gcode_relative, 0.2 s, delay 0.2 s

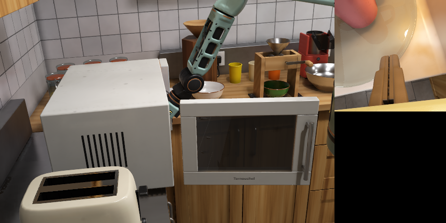R 696 326 987, 49 43 -76, 66 -76 0, 0. Camera -137 1170 1567, 61 -68 -40, -76 -64 -6

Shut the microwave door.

G91 G1 X-40.9 Y-11.9 Z20.3 A-2.9 B3.1 C0.6 S0.0
